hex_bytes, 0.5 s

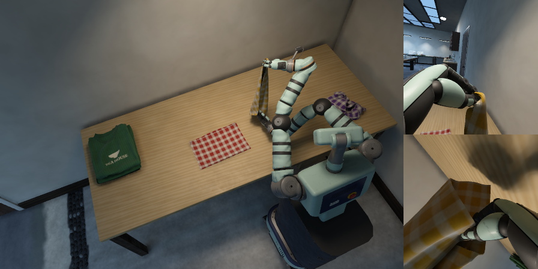R 217 1450 997, -47 -62 63, -37 79 49, 0, tips 12 36 105, 18 41 105, 3 39 105. L 215 1070 1027, -58 47 66, 81 34 47, 0, tips 11 -35 105, 18 -40 105, 4 -39 106. Base. Camera 2394, -8 86 50, 100 9 0

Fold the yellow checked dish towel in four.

88074179C66E781842FFF8008008008008008008008008007F47F280778B7CF84FFFF800800800800800800800800800800800800
